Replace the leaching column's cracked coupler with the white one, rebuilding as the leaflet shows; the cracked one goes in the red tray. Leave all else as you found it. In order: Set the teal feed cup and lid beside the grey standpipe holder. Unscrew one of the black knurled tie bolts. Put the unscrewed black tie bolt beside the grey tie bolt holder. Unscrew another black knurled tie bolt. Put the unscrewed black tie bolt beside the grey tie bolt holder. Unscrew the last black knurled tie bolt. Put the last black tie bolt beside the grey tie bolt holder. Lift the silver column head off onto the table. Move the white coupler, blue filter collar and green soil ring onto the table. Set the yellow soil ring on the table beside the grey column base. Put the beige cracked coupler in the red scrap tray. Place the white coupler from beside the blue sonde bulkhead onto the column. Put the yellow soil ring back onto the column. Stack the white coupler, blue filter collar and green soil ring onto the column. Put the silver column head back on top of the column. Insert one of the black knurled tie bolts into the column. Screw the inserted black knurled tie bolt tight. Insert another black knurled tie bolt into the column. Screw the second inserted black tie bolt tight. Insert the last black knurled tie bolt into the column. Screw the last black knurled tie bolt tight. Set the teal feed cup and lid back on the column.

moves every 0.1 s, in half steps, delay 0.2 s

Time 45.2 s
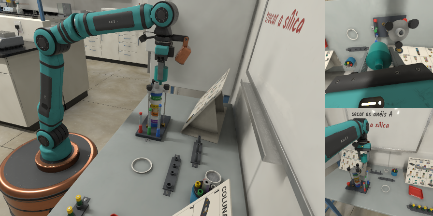C529 R501571438500600501508499600055

R515576400498478500500
R515580402500480500500
R514582405500480498500
R515582403498480498500
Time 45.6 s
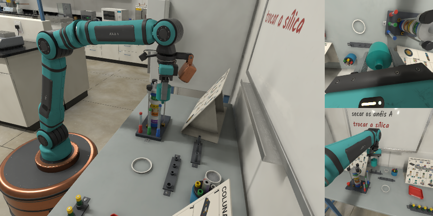C529 R505583419500600500494499600055

R514580403498478500500
R515580405498478500500
R515580405500480500500
R514580405498480500500
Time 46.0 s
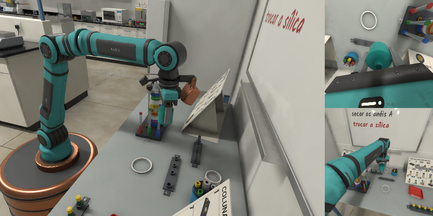C529 R508599401500600501481499598055

R515580405498480499500
R516580407498480499500
R514576410500480500500
R510562427500484500500
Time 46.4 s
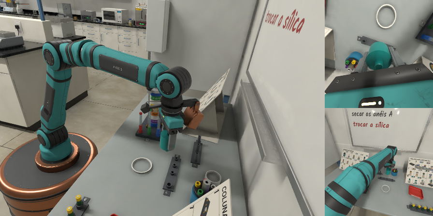C529 R511614383500600500468499595055

R507544447498488499500
R503522473498494499500
R501506489
hold
